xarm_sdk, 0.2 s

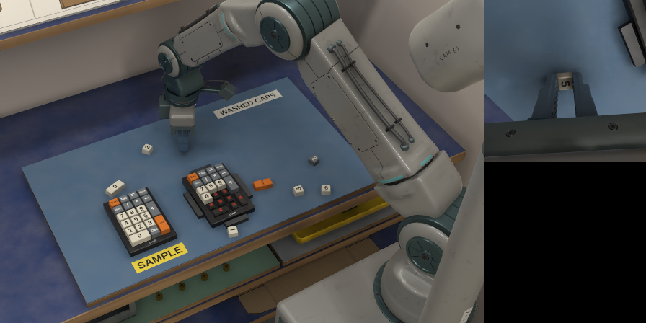R 616 148 32, 1 1 -100, -88 48 -1, 16. Camera -366 642 1104, 58 -38 -72, -52 -85 3
arm.set_servo_cartesian([615.9, 147.9, 31.6, -179.7, 0.6, -118.8])
arm.set_gripper_position(127)

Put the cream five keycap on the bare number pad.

arm.set_servo_cartesian([615.0, 147.7, 40.4, -179.6, 0.6, -118.8])
arm.set_gripper_position(0)
